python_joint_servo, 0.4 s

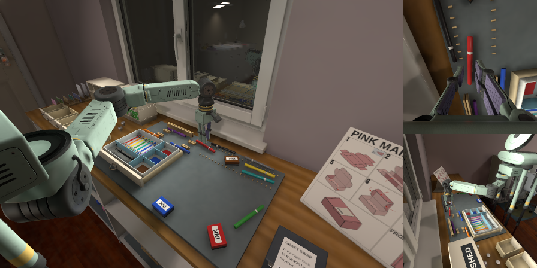R joints -46 97 90 83 83 91 62, 807 38 73, 0 0 -100, -99 16 0, 24. Torso joints 585. Base. Camera 207 -396 563, 67 51 -54, 61 -79 0
arm.servo_j([-0.795, 1.692, 1.566, 1.450, 1.448, 1.591, 1.074])
arm.gripper.move(0.024)
torso.move(0.585)
base.move(0.000, 0.000, 0.000)

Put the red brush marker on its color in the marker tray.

arm.servo_j([-0.804, 1.647, 1.607, 1.478, 1.493, 1.536, 1.060])
